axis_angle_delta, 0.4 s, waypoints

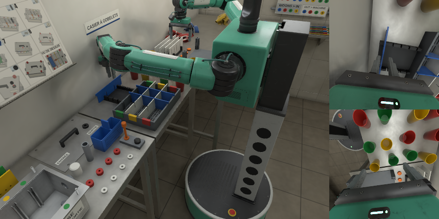R 475 -242 1108, -1 0 -100, 100 5 -1, 110. L 756 110 961, -1 0 -100, -100 -4 1, 22. Base. Camera -105 993 1618, 40 -68 -61, -88 -48 -4

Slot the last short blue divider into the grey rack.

right position: 0.0 0.0 0.0
left position: 0.3 1.6 -3.9
base: 0.0 0.0 0.0
